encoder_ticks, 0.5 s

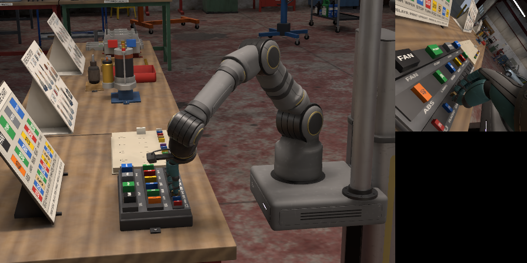R joints -36 35 9 83 -34 93 139, 418 202 47, -2 -6 -100, 7 -100 6, 7, tips 12 30 104, 20 50 105, 5 49 106. Torso joints 444. Base. Camera 534 1672 628, -11 -95 -29, -99 12 -1
1638,2441,2155,2995,1665,3106,3624,7,12,30,104,20,50,105,5,49,106,444,0,0,2048

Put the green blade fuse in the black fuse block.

1719,2299,2118,3180,1646,3016,3561,14,12,26,105,20,53,105,5,53,106,444,0,0,2048
